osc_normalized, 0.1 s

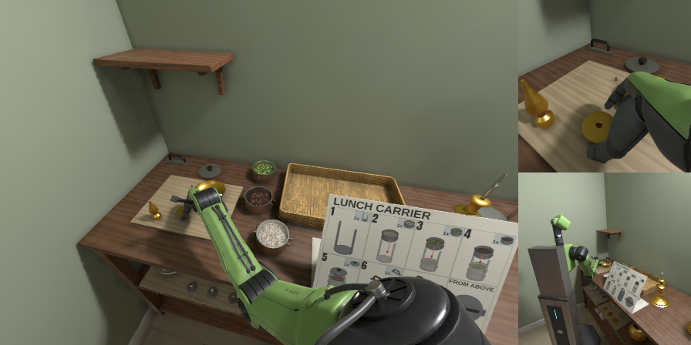R 687 -83 45, 27 47 -84, 87 -49 1, 44, tips 15 6 124, 15 88 125, 6 44 74, -10 41 66. Base. Head -33 40. Camera 121 -46 641, 64 -42 -64, -55 -84 0

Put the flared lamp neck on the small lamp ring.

[0.002, 0.003, -0.002, 0.005, 0.005, 0.012, 0.08, 0.000, 0.000, 0.000, 0.000, 0.000, 0.000, 0.000, 0.000, 0.000, 0.000, 0.000, 0.000, 0.000, 0.000, 0.000, 0.000, 0.000]
